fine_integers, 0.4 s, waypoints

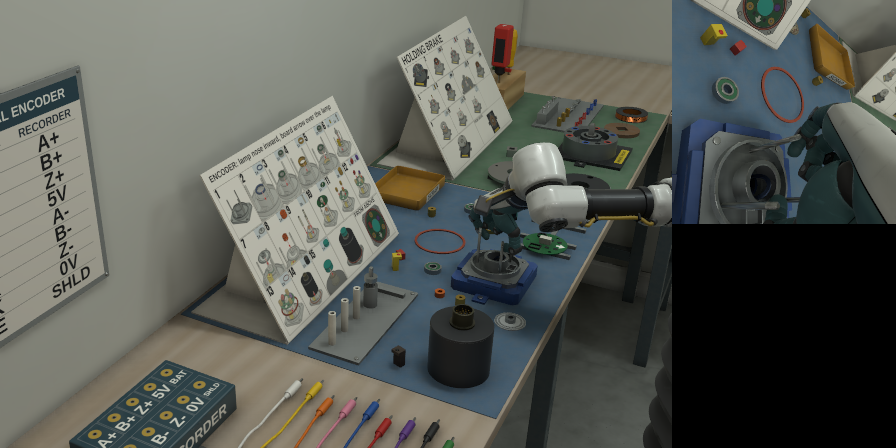R 300 -460 68, -19 -11 -98, 50 -87 0, 23, tips 16 21 107, 16 74 108, 7 44 74, -10 40 66, -21 39 61. Base. Camera 622 848 797, -2 -89 -46, -100 3 0
30041,-45986,6806,29659,7963,-3238,2326,1648,2052,10651,1640,7363,10771,651,4394,7398,-985,4017,6610,-2120,3895,6101,0,0,0

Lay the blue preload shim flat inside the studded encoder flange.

29950,-46008,13447,29664,7970,-3232,2348,1677,2055,10625,1624,7355,10773,653,4403,7355,-992,4044,6571,-2118,3892,5984,-5,-1,2
